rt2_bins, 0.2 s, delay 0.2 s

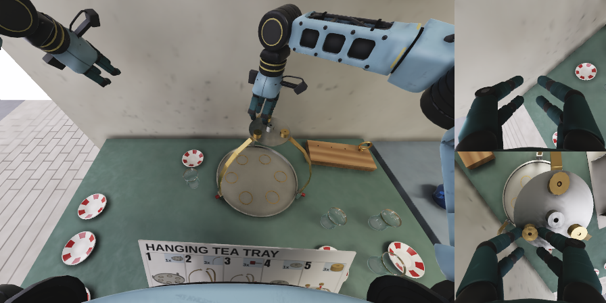R 530 -104 299, 0 0 -100, -88 47 0, 21, tips 18 -19 132, 19 19 132, -19 18 131, -19 -18 131. L 579 327 409, 64 0 -77, -54 -71 -45, 21, tips 19 18 131, 19 -18 131, -19 -18 131, -19 18 131. Base. Head 0 52. Camera 129 1 635, 61 0 -79, 0 -100 0

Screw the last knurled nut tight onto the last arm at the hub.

0 131 122 128 128 127 40 251 129 130 126 128 125 125 128 126 127 128 130 127 128 128 128 128 128 128 208 128 128 128 128 128 128 128 128 128 128 128 128 128 128 128 128 128
